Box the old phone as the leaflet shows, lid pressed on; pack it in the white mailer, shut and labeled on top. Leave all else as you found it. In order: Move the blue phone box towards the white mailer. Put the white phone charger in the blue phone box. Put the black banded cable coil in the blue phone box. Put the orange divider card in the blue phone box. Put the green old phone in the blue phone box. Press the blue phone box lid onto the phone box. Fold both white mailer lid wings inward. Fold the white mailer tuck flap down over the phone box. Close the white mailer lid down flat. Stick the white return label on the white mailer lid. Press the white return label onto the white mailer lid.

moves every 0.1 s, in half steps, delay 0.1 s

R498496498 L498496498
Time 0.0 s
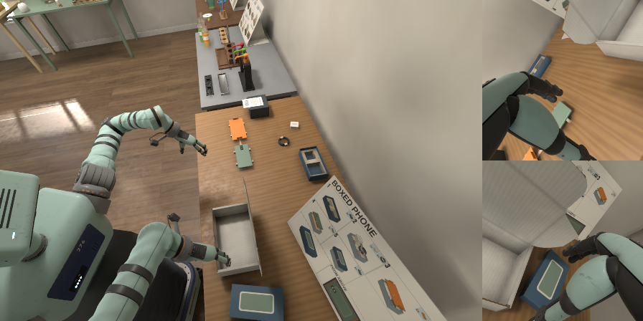C552 R466673293500600500599500485081t513490603i518589604m503590605e423611226 L438676398500600500401500515081t513510603i518411604m503411605e350658425

Lt500501500i500498500
Lt500507497i500492496m500495498
Lt500513493i500486493m500489494
Lt499517489i500482487m500482488
Lt499514489i500485489m500487490
Lt499510492i500490492m500491493
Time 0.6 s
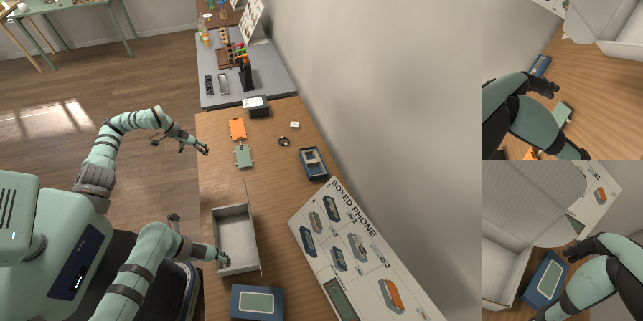C552 R466673293500600500599500485081t513490603i518589604m503590605e423611226 L438676398500600500401500515081t512526594i518395595m503395596e350658425

Lt499505495i500495495m500494495
hold
hold
R496492498e496490504 L496490498t501500499e500488500
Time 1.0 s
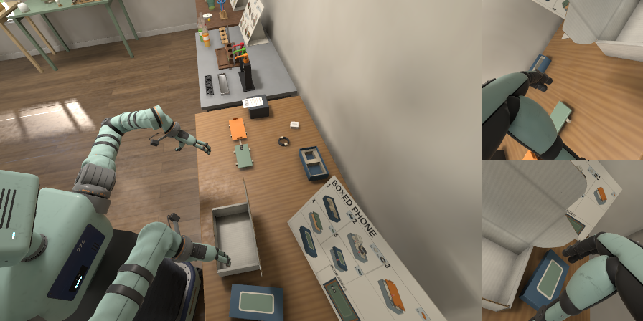C552 R466673293500600500599500485081t513490603i518589604m503590605e423611226 L438676398500600500401500515081t511531589i518390590m503390591e350658425

R496476498500500498500e486468508 L496476498500500498500e492464502
R494458498e478450512 L494460498e490444504
R494448498e478444512 L494450498e494438506
R496448498e480446512 L494450500e498438506
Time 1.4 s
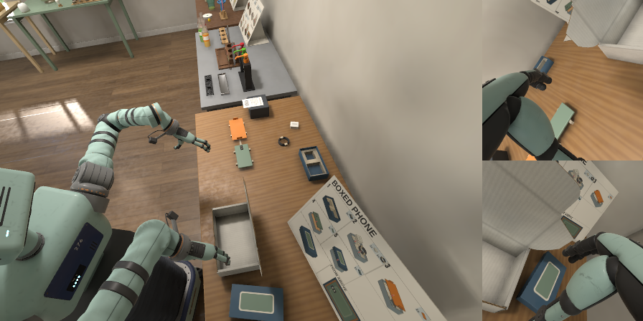C552 R465667293500600500599500485081t513490603i518589604m503590605e419601227 L437670398500600500401500515081t512531589i518390590m503389591e348648425

R498454498e482448512 L498454498e498440506
R498458498e484452512 L500458498e500442506
R500460498e484454512 L500456498e500444506
R500462498e486458510 L498458498e500452504
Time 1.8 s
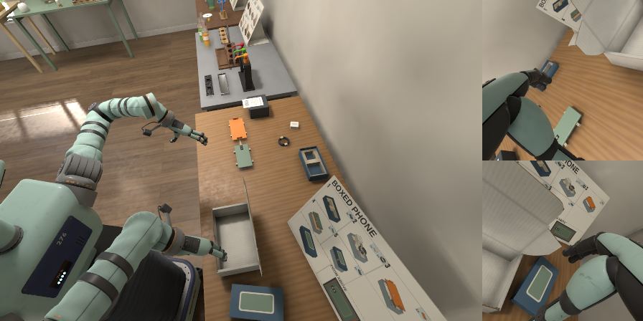C552 R465656293500600500599500485081t513490603i518589604m503590605e415589230 L437660398500600500401500515081t512531589i518390590m503389591e348635427

R498464498e488462510 L498462498e500456504
R498466498e488462510 L500466498e502456504
R500476498e492466512 L500474498e502460504
Re498482510
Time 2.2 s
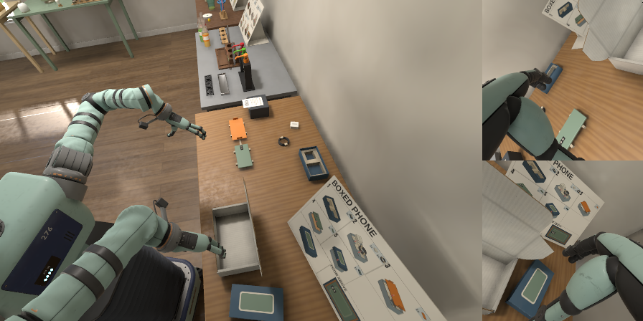C552 R465649293500600500599500485081t513490603i518589604m503590605e412580232 L437653398500600500401500515081t512531589i518390590m503389591e348626427

hold
hold
L500494498500500500500
R498494498
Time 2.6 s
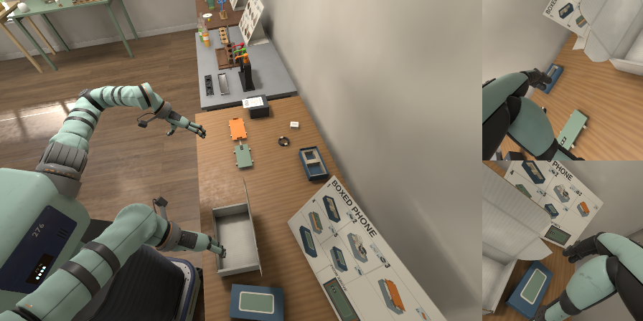C552 R466649293500600500599500485081t513490603i518589604m503590605e412580232 L438652398500600500401500515081t512531589i518390590m503389591e348625427

hold
R496494498500500500500 B499504496
R496496498 B496511490
B494519483
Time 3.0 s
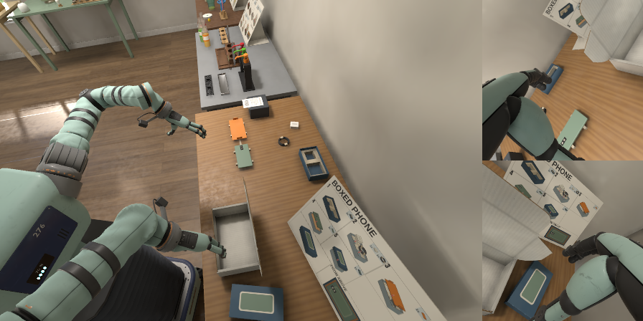C552 R466649292500600500599500484081t513490603i518589604m503590605e411580233 L438652397500600500401500516081t512531589i518390590m503389591e349625429

R496496506500500500500 L496500506500500500500 B492527477
B490534470
R498496506 B487541464
B486547459
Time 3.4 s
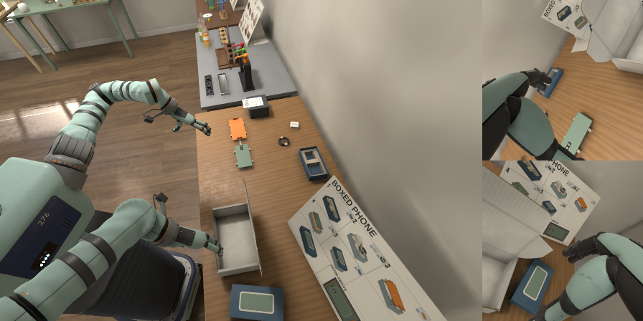C552 R463649296500600500597500476081t513490603i518589604m503590605e403580242 L444652403500600500403500524081t512531589i518390590m503389591e359625443

B485553454
B484558449
B483562446
B483564444
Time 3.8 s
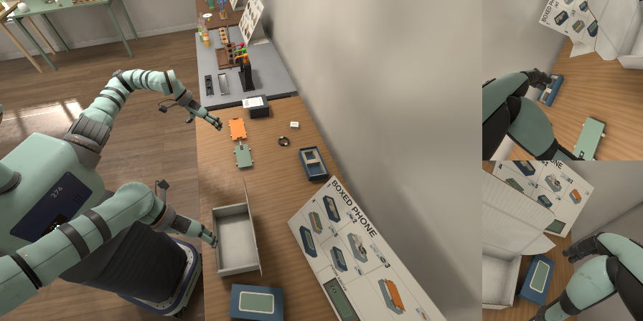C552 R459649304500600500592500460081t513490603i518589604m503590605e393580259 L458652413500600500408500540081t512531589i518390590m503389591e379625465

B482566442
B481568441
B482568441
B482566441
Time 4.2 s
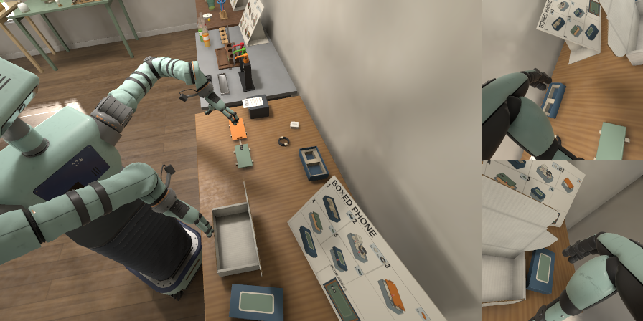C552 R457649314500600500583500445081t513490603i518589604m503590605e383580281 L476652421500600500417500556081t512531589i518390590m503389591e407625486

B482564443
B483561446
B484558450
B485553454
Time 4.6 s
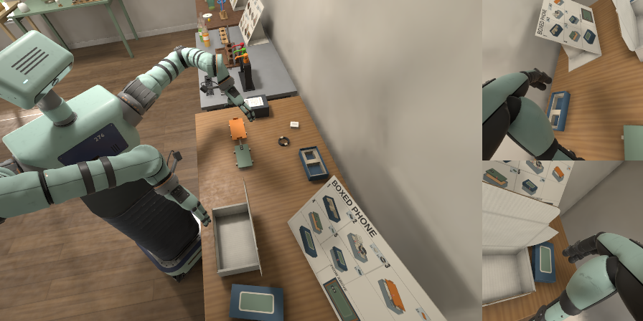C552 R456649322500600500574500433081t513490603i518589604m503590605e378580302 L491652425500600500426500567081t512531589i518390590m503389591e436625500

B487548458
B488542463
L496494496 B489535469
B492527476
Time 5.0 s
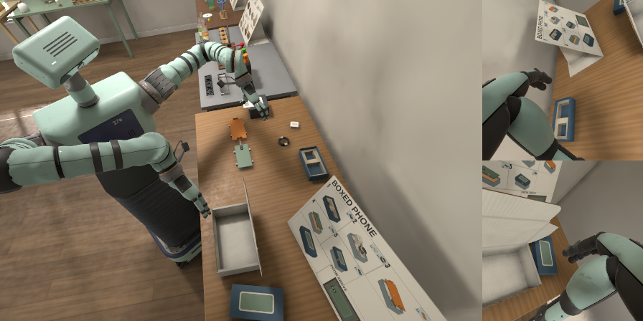C552 R457649329500600500564500424081t513490603i518589604m503590605e376580317 L505652426500600500436500577081t512531589i518390590m503389591e457624507

B494519483
B496512489
hold
hold
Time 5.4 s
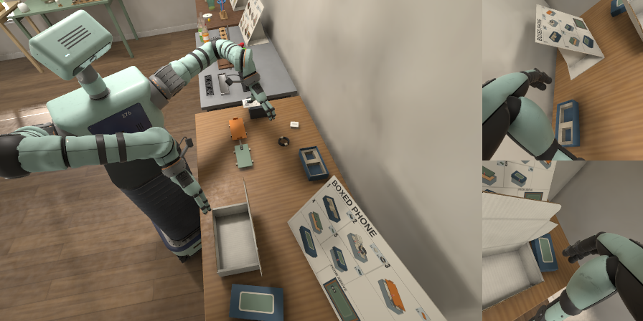C552 R457649330500600500562500421081t513490603i518589604m503590605e376580322 L509652426500600500439500579081t512531589i518390590m503389591e464624509

hold
Le500508500
Le506524494
Le508534494
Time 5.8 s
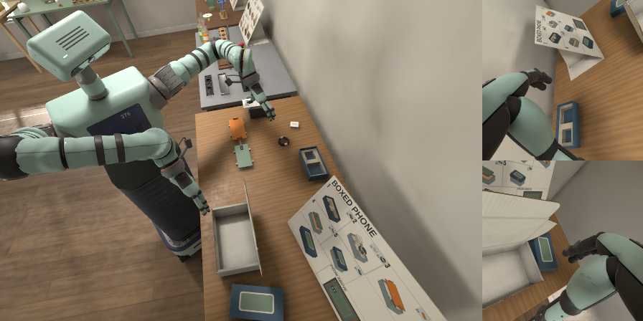C552 R457649330500600500562500421081t513490603i518589604m503590605e376580322 L508652426500600500438500579081t512531589i518390590m503389591e464627509

Re502500502 L510506498500494500500t500495506i500505505m500506505e514532488
Re504500502 L528522491500484500500t500490509i500511509m500511509e520518484
L548540485500474500500t500489509i500512509m500512509
L564550481500468498500t501493505i500503501m500501500
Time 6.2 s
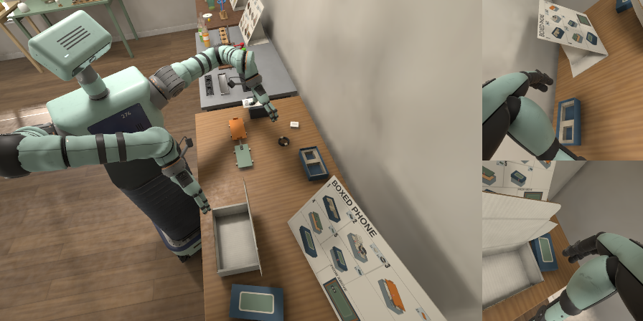C552 R457649330500600500562500421081t513490603i518589604m503590605e376580322 L513656425499600500432500573081t512525595i518396596m503396597e467631505

L574558479500462498500t501489505i500509503m500504500
L578560479500460498500t500504497i500502502m500503502
L576560479500462498500t500503498i500502502m500504503
L576560477500462498500t500503499e553458439
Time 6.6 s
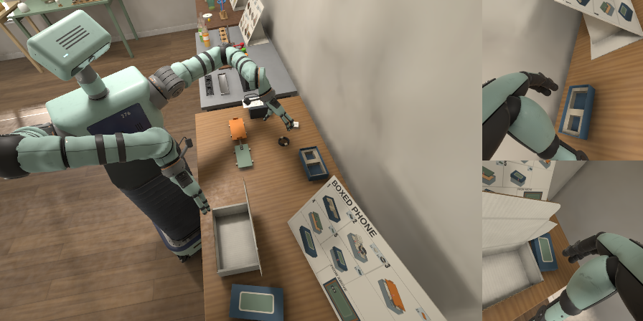C552 R457649330500600500562500421081t513490603i518589604m503590605e376580322 L532671419499600501413499549081t513521597i518403600m503402600e477624497

L578560481498460498500t500499501e551482437
Re500502500 L580556485498458496500t500493503i500505502m500502501e545540439
L580556483500460496500t500482505i500513504m500508502
L578560479500462498500t500499500i500499500m500500501
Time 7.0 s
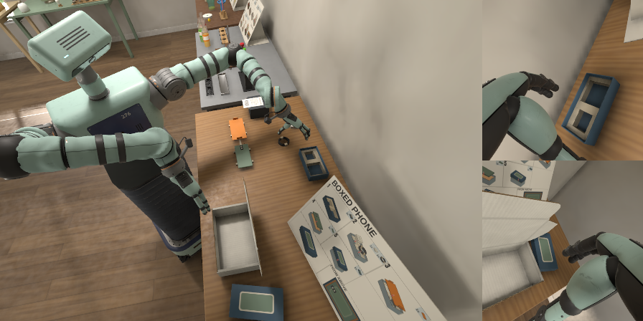C552 R457649330500600500562500421081t513490603i518589604m503590605e376580322 L547683416499600500403499524081t513518599i518405600m503403601e487630483

L574560477500462498500m500498500
L572558477500462498500t500509497
L562550481500466498500m500498499
L544536485500476496500
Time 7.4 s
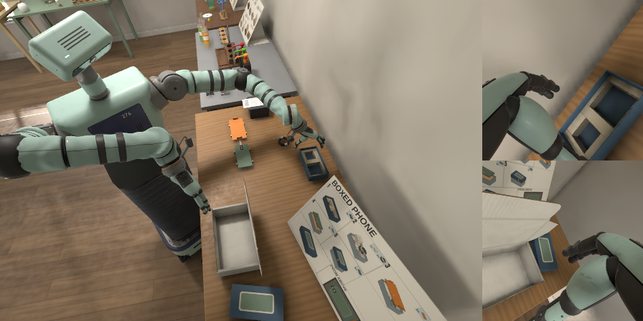C552 R457649330500600500562500421081t513490603i518589604m503590605e376580323 L564697411499600500400499496081t513517599i518403600m503403601e492647464

L526520492500486496500
L508506498500492498500
hold
hold
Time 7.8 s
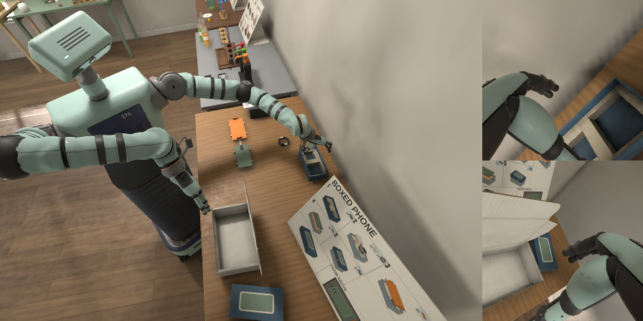C552 R457649330500600500562500421081t513490603i518589604m503590605e376580323 L569701409499600500401499486081t513519599i518403600m503402601e492650459

hold
L498498500
L498500500
L496516502
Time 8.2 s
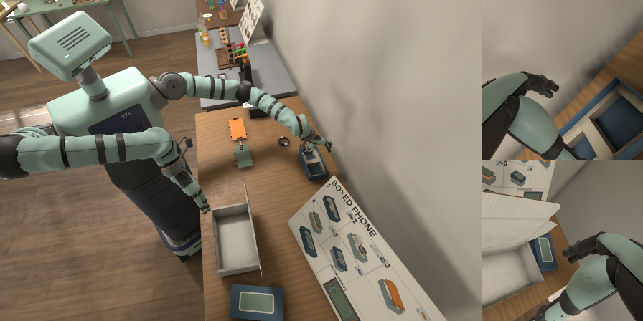C552 R457649330500600500562500421081t513490603i518589604m503590605e376580323 L569702409500600500401500486081t513519599i518403600m503402601e492650458

L496534502
L498544502
L498544502
L496540502
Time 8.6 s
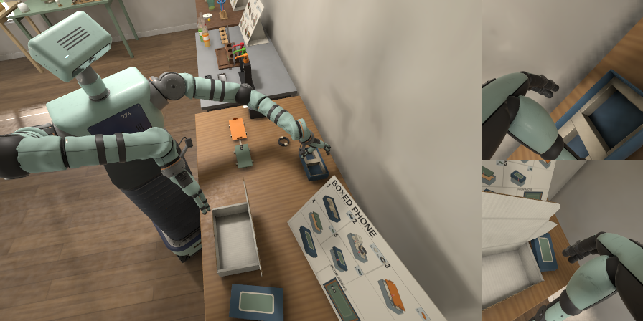C552 R457649330500600500562500421081t513490603i518589604m503590605e376580323 L569710409500600500401500486081t513519599i518403600m503402601e491654456

L496538500
L496532500
L496526500
L498512500
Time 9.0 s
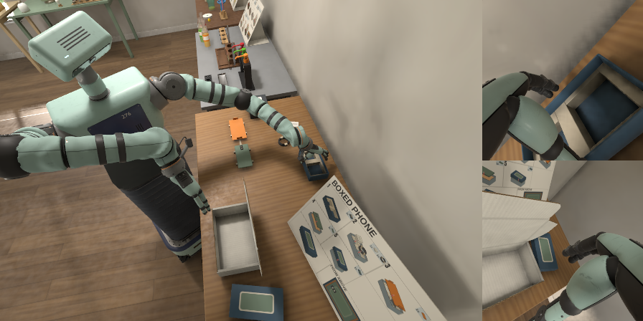C552 R457649330500600500562500421081t513490603i518589604m503590605e376580323 L569719409500600500401500486081t513519599i518403600m503402601e490657454

hold
hold
hold
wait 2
L494492502
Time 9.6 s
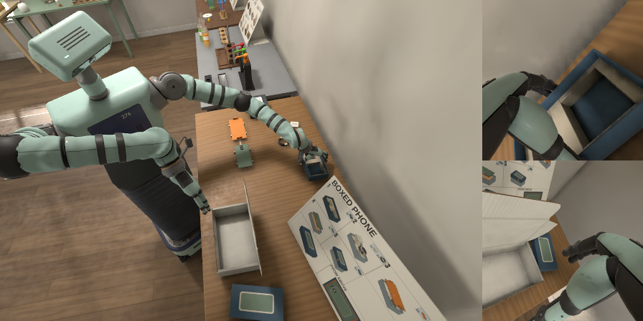C552 R457649330500600500562500421081t513490603i518589604m503590605e376580323 L569720409500600500401500486081t513519599i518403600m503402601e490658453

hold
hold
hold
Lt500496502i500506503m500504502
Lt500495503i500507504m500505503
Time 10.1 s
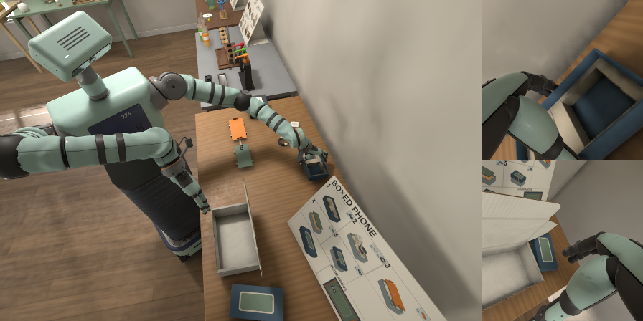C552 R457649330500600500562500421081t513490603i518589604m503590605e376580323 L569720409500600500401500486081t513517599i518405601m503404601e490658454

hold
Li500505503m500505503
Lt500497502i500501500m500505502
Lt500500499m500505502
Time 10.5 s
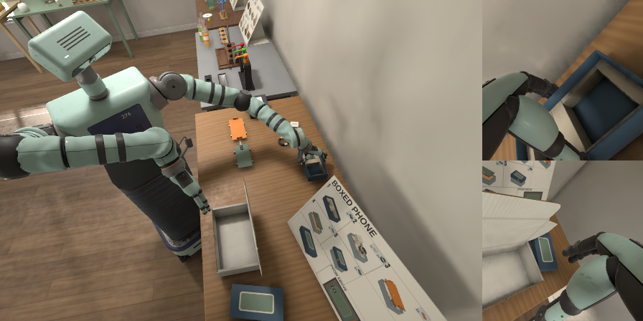C552 R457649330500600500562500421081t513490603i518589604m503590605e376580323 L569720409500600500401500486081t513516601i518408603m503410605e490658454

Lm500505501
Lt500499500m500505500
Li500499499m500505500
Lt500501500m500505500
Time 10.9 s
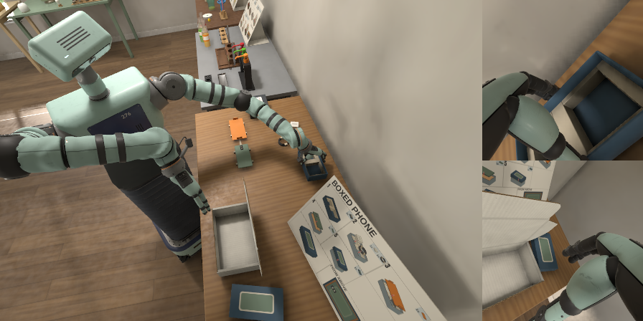C552 R457649330500600500562500421081t513490603i518589604m503590605e376580323 L569720409500600500401500486081t513516601i518409603m504415605e490658454

Lm500505500
Lt500496501i500503501m500501500
Lt500491503i500505502
Lt500487504i500507502m500502500
Lt500488503i500507502m500503500
L498496500m500504500
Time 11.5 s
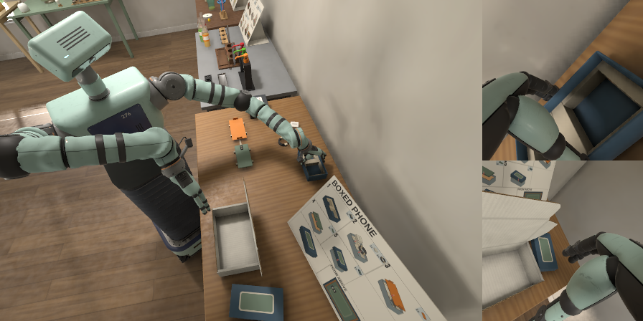C552 R457649330500600500562500421081t513490603i518589604m503590605e376580323 L569720409500600500401500486081t513513602i518412604m504415605e490658454

Lm500506500
Lt499493502i500508503m500507501
hold
hold
Le490520490
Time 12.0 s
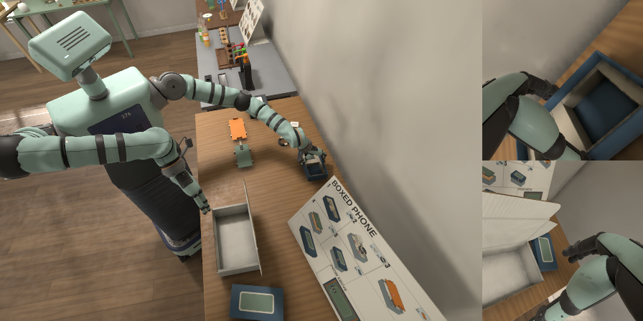C552 R457649330500600500562500421081t513490603i518589604m503590605e376580323 L569720409500600500401500486081t513513602i518411604m504416605e490657454

Le482538484
Li500507502m500504500e480542478
Le478542474
Le477538470
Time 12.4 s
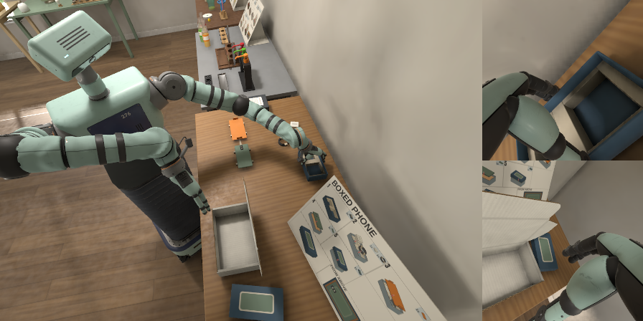C552 R457649330500600500562500421081t513490603i518589604m503590605e376580323 L569719409500600500401500486081t513514602i518411604m504416606e486666450

Le477536468
L496494500e479532466
L496472500e488518478
L494446500
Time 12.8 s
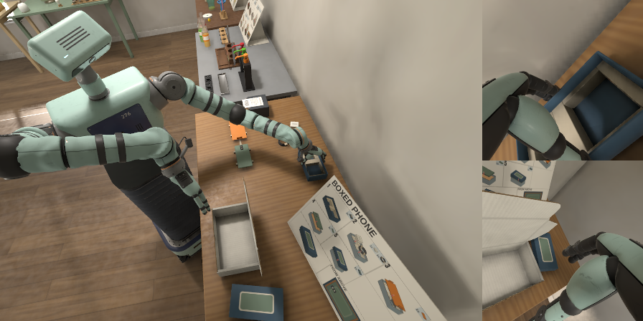C552 R457649330500600500562500421081t513490603i518589604m503590605e376580323 L569717409499600500401499486081t513514602i518411604m504416605e482672445

L470434497
L440434491
L416448486
L402466484
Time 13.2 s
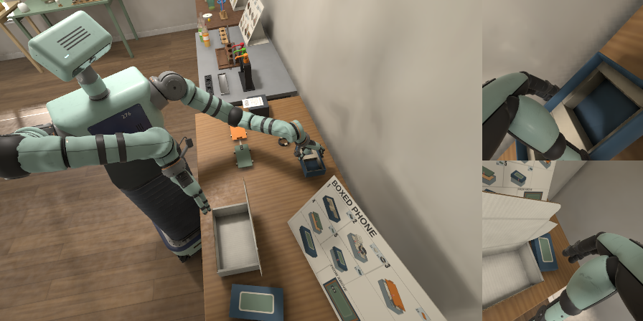C552 R457649330500600500562500421081t513490603i518589604m503590605e376580323 L558705408500600500401500486081t513514602i518411604m504416605e476678449

L396476482
L396480482
L396482482500498502500
L394484482e440538481
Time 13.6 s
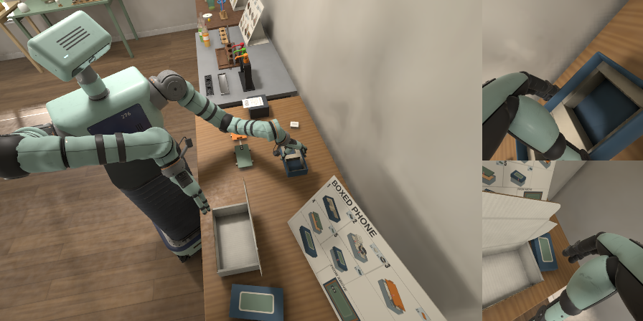C552 R457649330500600500562500421081t513490603i518589604m503590605e376580323 L536701404501600499401501485081t513514602i518411604m504416605e463689448

L394486484e438536481
L394490484e432534475
L392496484e425532473
L392498484502498502500e424528477
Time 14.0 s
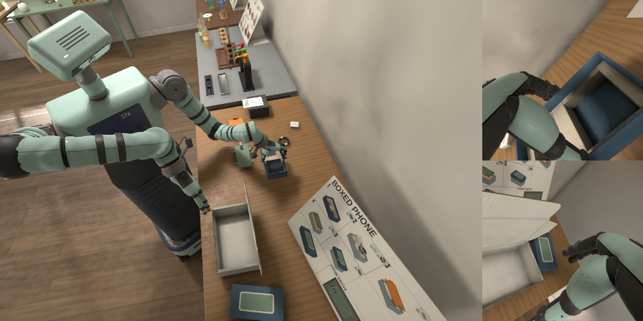C552 R457649330500600500562500421081t513490603i518589604m503590605e376580323 L513699402501600499401501485081t513513602i518411604m504416605e448696444

L392502486
L394506488t499492501i499508502m500506500
L394510488
L394512488
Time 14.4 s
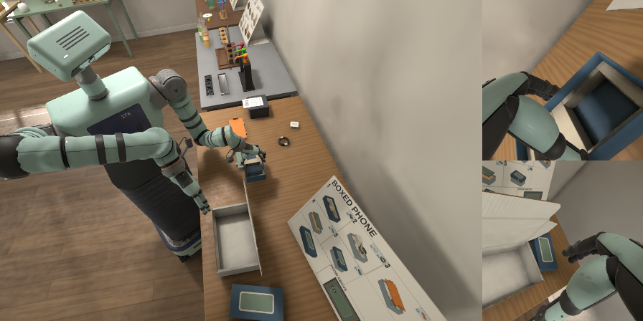C552 R457649330500600500562500421081t513490603i518589604m503590605e376580323 L493701400501600500401501484081t513513602i518410604m504416605e430701443

L392514490e424504519
L394516490500498500500e430500525
L396516490e438496527
L400514490e450494527
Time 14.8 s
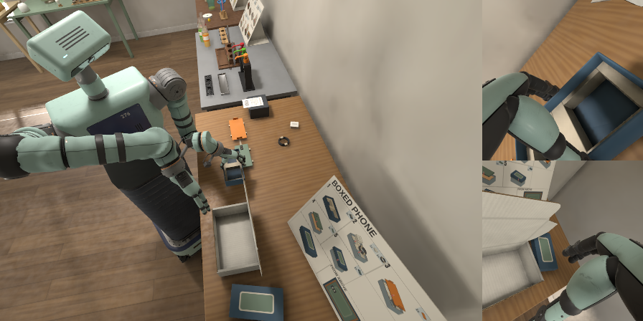C552 R457649330500600500562500421081t513490603i518589604m503590605e377580323 L471704398501600500401501483081t513512602i518411604m503416605e414701449

L418510492e462494523
L442508493
L468504497
L488500498
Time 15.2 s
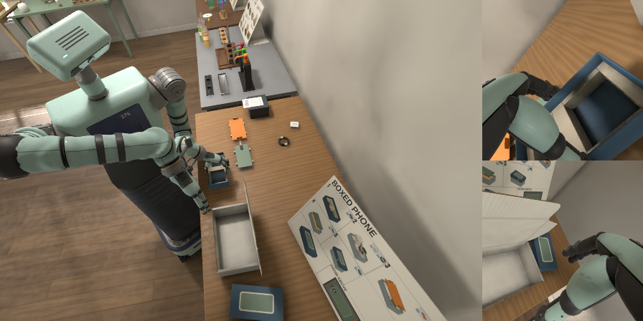C552 R457649330500600500562500421081t513490603i518589604m503590605e377580323 L455707397501600500401501483081t513512602i518411604m503416605e408700453

hold
L498498500500500502500
hold
hold
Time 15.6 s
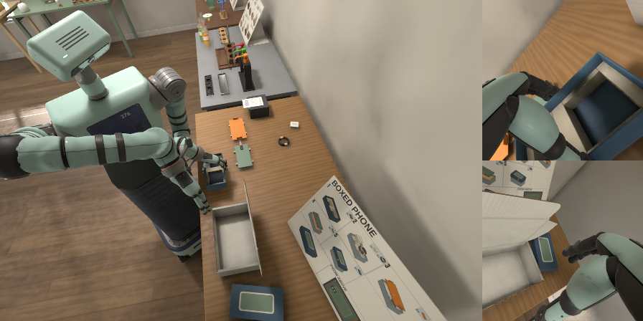C552 R457649330500600500562500421081t513490603i518589604m503590605e377580323 L455707397500600500401500483081t513512602i518411604m503416605e408700453

L496508500
L496522500
L498526502
L500526502
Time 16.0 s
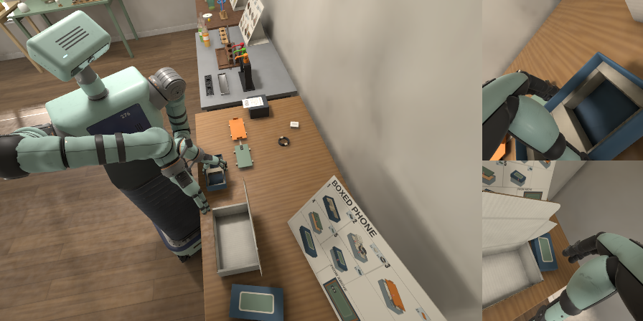C552 R457649330500600500562500421081t513490603i518589604m503590605e377580323 L455711397500600501401500483081t513512602i518411604m503416605e409699456

L500524502
L498524502e518500520
L498524500
L498522500t498494502m501505501
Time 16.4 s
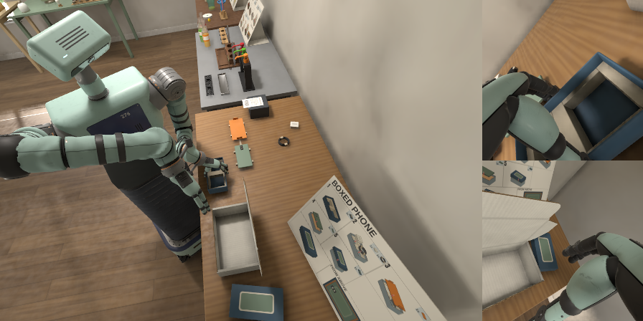C552 R457649330500600500562500421081t513490603i518589604m503590605e377580323 L455717397500600501401500483081t513512602i518411604m503416605e412699460

L498512502
hold
hold
hold
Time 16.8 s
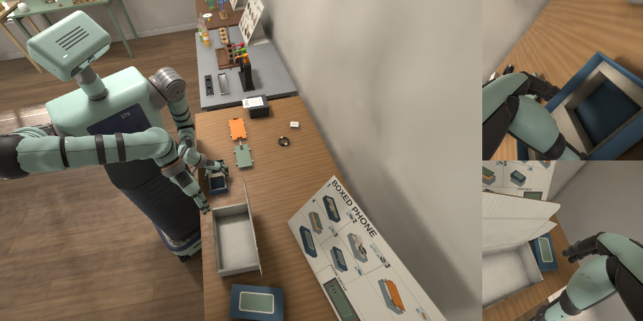C552 R457649330500600500562500421081t513490603i518589604m503590605e377580323 L455719397500600500401500483081t512515601i518412605m504417606e413699461

L498498500t499495501i500503501m500502500
Lt500499500i500501500m500501500
L498496500t500501499i500499500m500499500
Lt500502499i500499500m500499500
L498494500t500502499i500498499m500498500
Lt499502498i500497498m500497500
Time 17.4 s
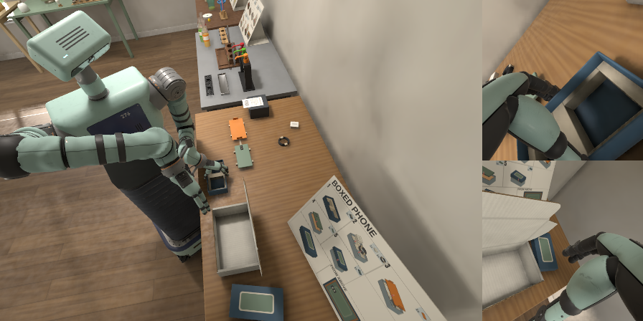C552 R457649330500600500562500421081t513490603i518589604m503590605e377580323 L455719397500600500401500483081t512517600i518411604m504416606e413699461

L498494502t499503498i500494497m500491497
L498490502t501501499m500490496
L498466500t500498501
L498444500
